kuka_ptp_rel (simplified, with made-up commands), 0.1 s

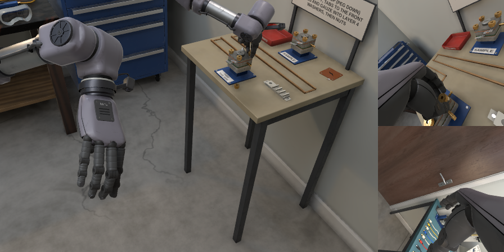R joints -17 26 135 159 94 -157, 339 -368 292, -13 -48 -87, 90 -41 10, 96, tips 15 -12 123, 26 105 124, 5 106 125, -16 106 122, -40 102 103. L joints -5 19 79 -12 -94 124, 294 514 106, 2 0 -100, 56 -83 1, 20, tips 14 -29 124, 22 -64 125, 5 -64 125, -11 -40 66, -27 -38 59. Torso joints 734. Base. Camera 700 -662 797, -37 65 -66, 86 52 3

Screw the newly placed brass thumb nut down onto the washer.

L: PTP_REL {A1 3.59, A2 1.22, A3 -4.20, A4 6.61, A5 -3.78, A6 9.34}
